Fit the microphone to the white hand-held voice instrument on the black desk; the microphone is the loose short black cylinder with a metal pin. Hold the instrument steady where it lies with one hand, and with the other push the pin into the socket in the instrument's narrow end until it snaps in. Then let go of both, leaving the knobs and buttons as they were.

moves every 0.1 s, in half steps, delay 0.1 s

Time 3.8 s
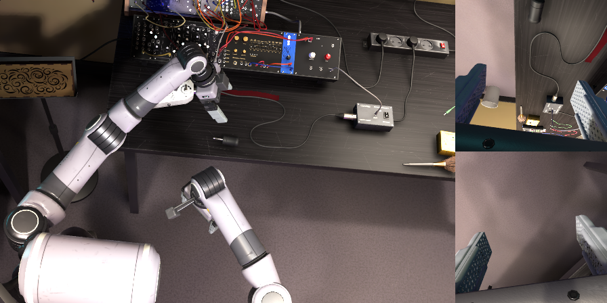C565 R520850362501600500432500573094e556811301 L536845438546588494513500599094e458829405

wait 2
R500502500 L500502500
R500510500e500510500 L500510500e502512498
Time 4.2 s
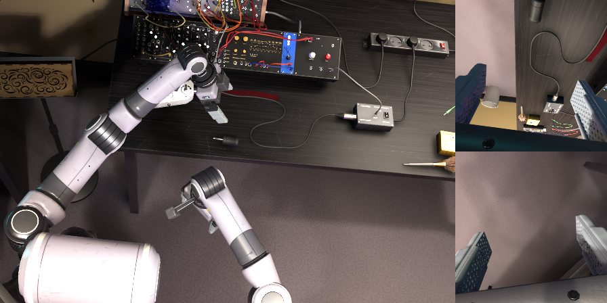C565 R520850362501600500432500573094e556811301 L536845438547588494514500599094e458830405

R500524500e500522500 L500524500e502524498
R500536500e500534500 L500536500e502536500
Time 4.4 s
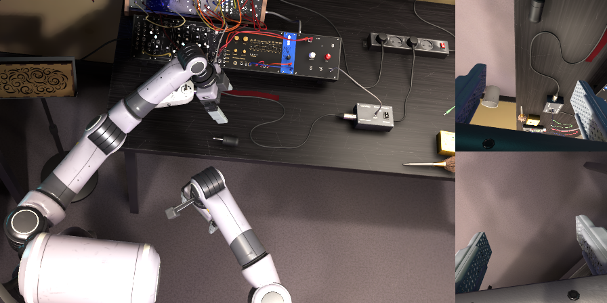C565 R520851362501600500432500573094e556812301 L536846438547588494513500599094e458831405

R500546500e500544500 L500544502e500544500
R500554500e502550500 L500554500e498552500
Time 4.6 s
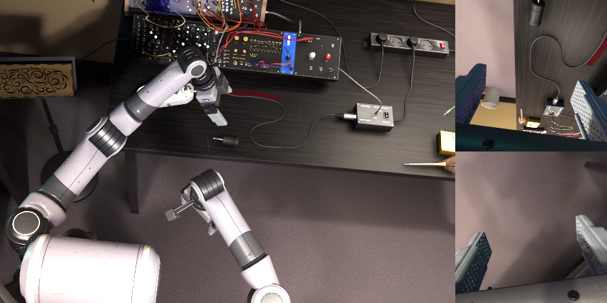C565 R520855362501600500432500573094e556815301 L536850438547588494514500599094e458834404

R500548500e502546500 L500550500e498548500
R500542500e500540500 L500542500e498540500
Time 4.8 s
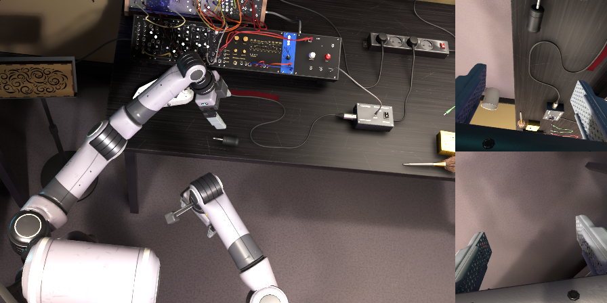C565 R520861362501600500432500573094e556821301 L536856438547588494514500599094e458840404

R500536500e500538500 L500536500e500536500
R500534500e500536500 L500534500e500536500
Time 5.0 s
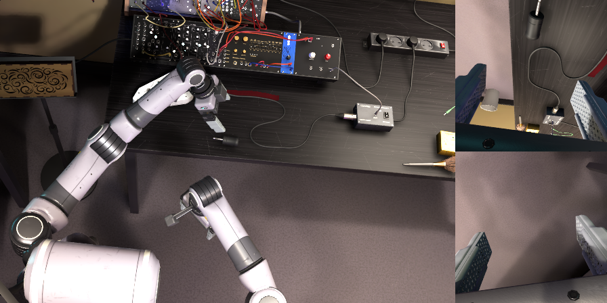C565 R520865362501600500432500573094e556825301 L536860438547588494514500599094e458845405

R500538500e500536500 L500538500e500538500
R500538500e500536500 L500538500e500538500
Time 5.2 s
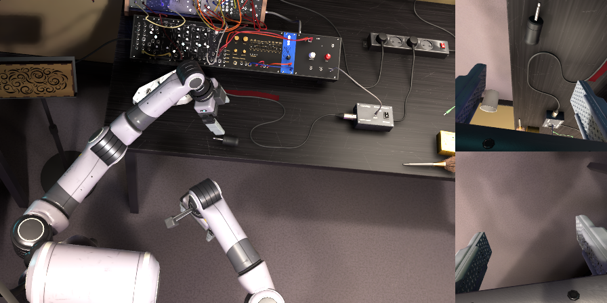C565 R520869362501600500432500573094e556829301 L536864438547588494513500599094e458849405

R500534500e500536500 L500536500e500536500
R500532500e500536500 L500532500e500534500
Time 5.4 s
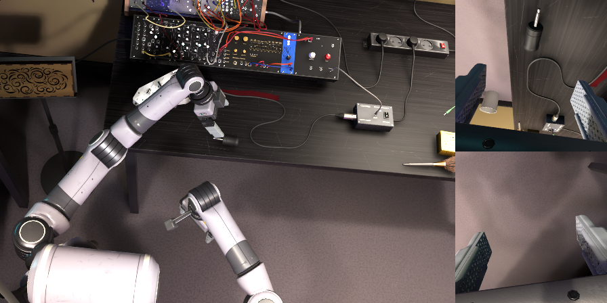C565 R520874362501600500432500573094e556833301 L536868438547588494513500599094e458853405

R500538500e500538500 L500538500e500538500
R500540500e500538500 L500540500e500540500
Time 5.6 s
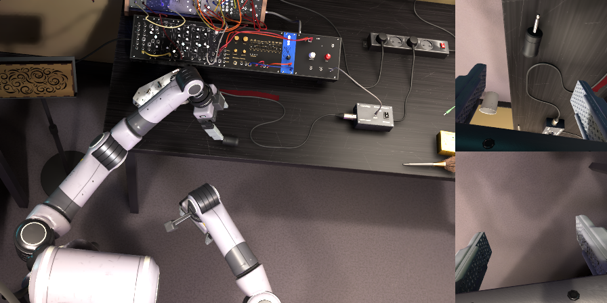C565 R520877362501600500432500573094e556837301 L536872438547588494513500599094e458856405

R500538500e500538500 L500538500e500538500
R500536500e500538500 L500536500e500536500
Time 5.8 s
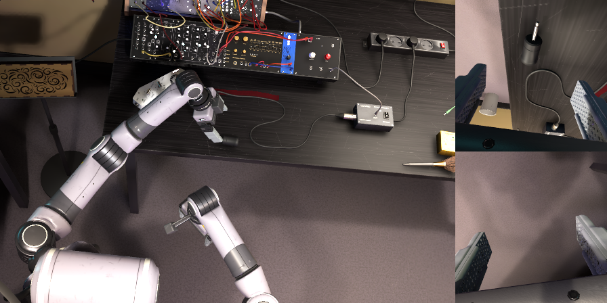C565 R520882362501600500432500573094e556841301 L536877438547588494514500599094e458861405

R500536500e500536500 L500536500e500536500
R500532500e498534500 L500532500e502532500
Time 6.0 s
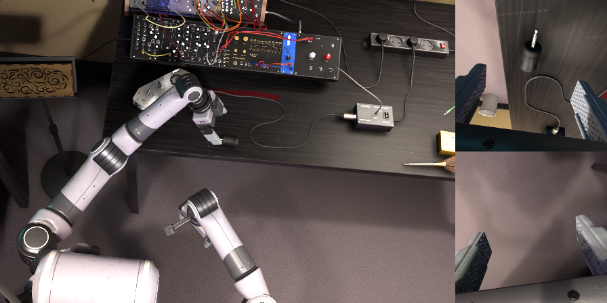C565 R520885362501600500432500573094e556845301 L536880438547588494514500599094e458865405

R500520500e498528500 L500520500e504524500
R500508500 L500508500
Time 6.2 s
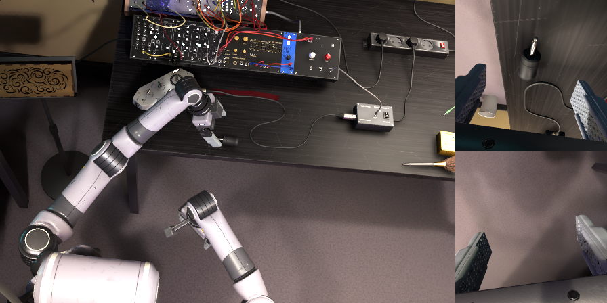C565 R520889362501600500432500574094e556849301 L536884438547588494513500599094e458868405

hold
hold
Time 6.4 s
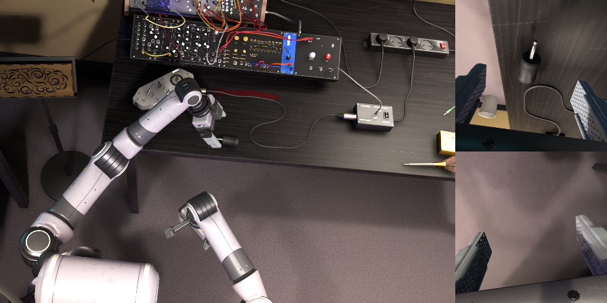C565 R520890362501600500432500574094e556851301 L536885438547588494514500599094e459870404

hold
hold
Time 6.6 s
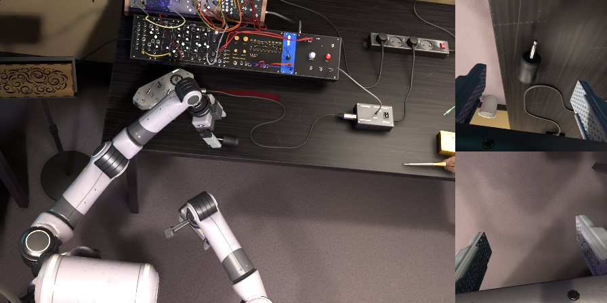C565 R520890362501600500432500573094e556851301 L536885438547588494514500599094e459870404

L508512497500500500468
L518526497
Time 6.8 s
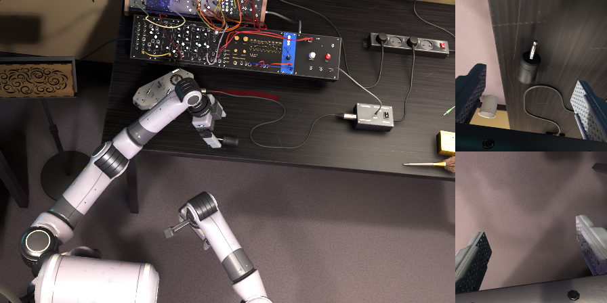C565 R520890362501600500432500573094e556851301 L536885438547588494514500599094e459870404

L522536497
L520538497500502500500
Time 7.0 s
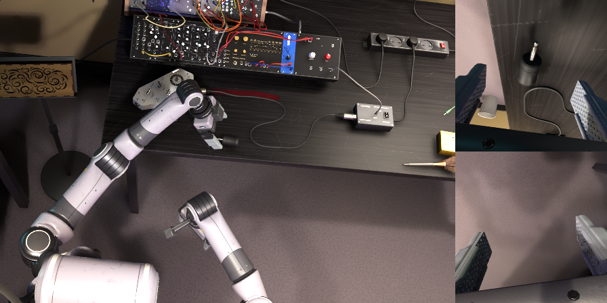C565 R520890362501600500432500573094e556851301 L538888438547588494513500599094e459871404

L516540497
L510540499
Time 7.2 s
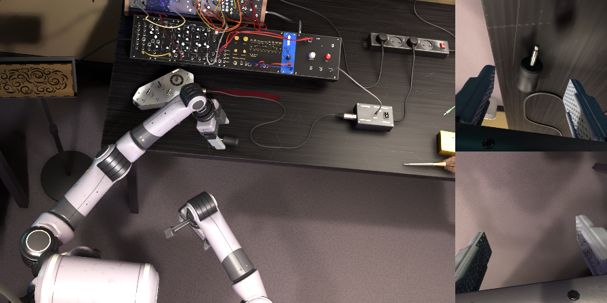C565 R520890362501600500432500573094e556851301 L540892437546588493514500599063e461872403

L506532500
L502520500500500500460
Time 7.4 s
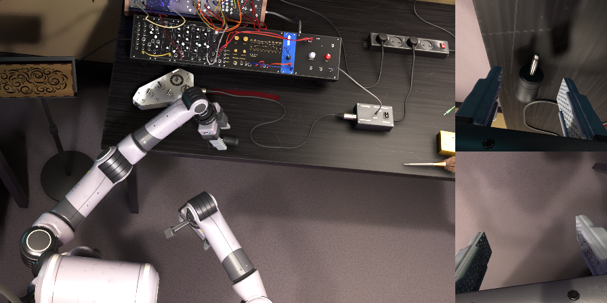C565 R520890362501600500432500573094e556851301 L541896437546588493514500599062e461874403

L500510500500500500460
L500502500500500500468
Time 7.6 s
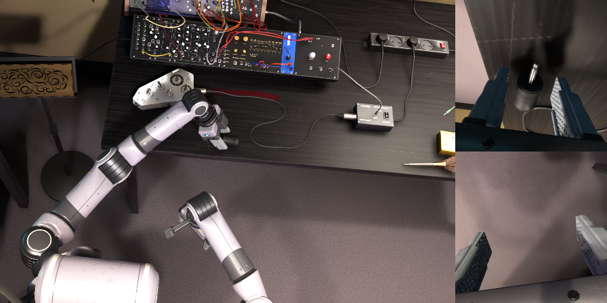C565 R520890362501600500432500573094e556851301 L541899437546588493514500599032e461876402

hold
hold
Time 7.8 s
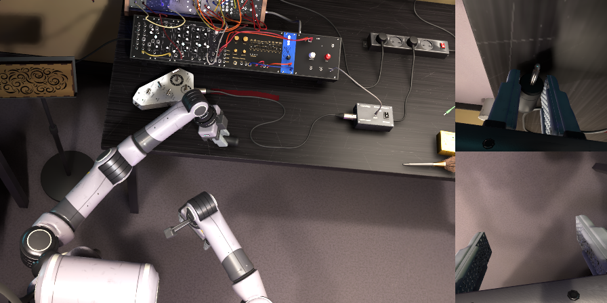C565 R520890362501600500432500573094e556851301 L541899437547588493514500599026e461876402

hold
hold
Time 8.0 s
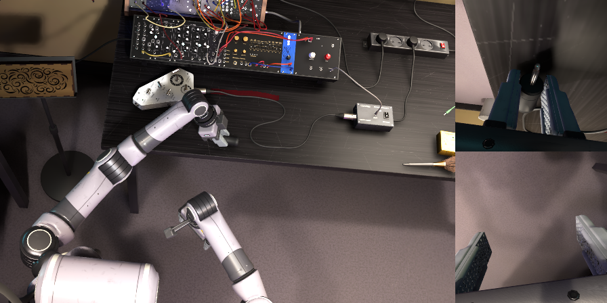C565 R520890362501600500432500573094e556851301 L541899437546588493514500599025e461876402

hold
R498500502500502500462 L500498500
R492500505494514506500e492486503 L498478498
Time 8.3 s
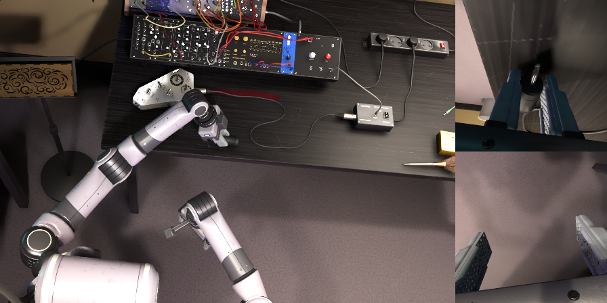C565 R520890362501600500432500573094e556851301 L541899437546588493514500599024e461876402

R485500509489530513500e483484511 L494456496500504500500
R477500516485546521500e483500513 L483444487502524500500
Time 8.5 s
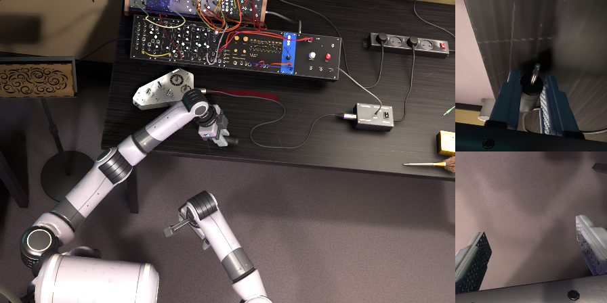C565 R519890362499600499435500576094e555850301 L541897437546588493514500599024e461875402

R471500522486558527500 L470448476500546500500
R468498526486566533500 L452460465500558502500
